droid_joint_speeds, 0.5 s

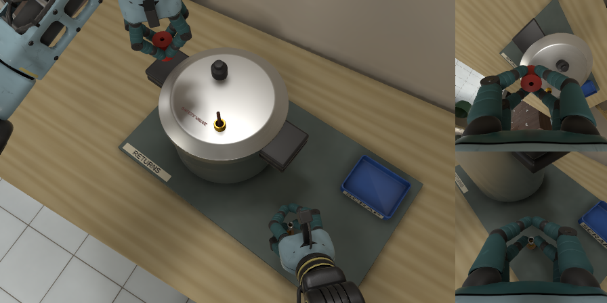R joints 22 28 -45 99 -145 46 -90, 537 -36 89, 54 51 -67, 69 -72 0, 0, tips 19 -5 131, 19 8 131, -19 11 131, -19 -12 131. L joints 80 17 -42 39 47 -108 144, 635 262 290, 0 0 -100, 68 -73 0, 8, tips 19 12 130, 19 -12 130, -19 -6 131, -19 8 130. Torso joints 793. Base. Camera 344 -61 807, 32 24 -92, 52 -86 -5

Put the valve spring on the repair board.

[-0.02, -0.04, -0.05, -0.16, 0.00, -0.15, -0.06, 1.00, 0.000, -0.006, 0.000, 0.000, 0.004, 0.001, 0.000, 0.002, 0.000, 0.000, -0.002, 0.000, 0.00, 0.00, 0.00, 0.00, 0.00, 0.00, 0.00, 1.00, 0.000, 0.000, 0.000, 0.000, 0.000, 0.000, 0.000, 0.000, 0.000, 0.000, 0.000, 0.000, 0.000, 0.000, 0.000, 0.000]
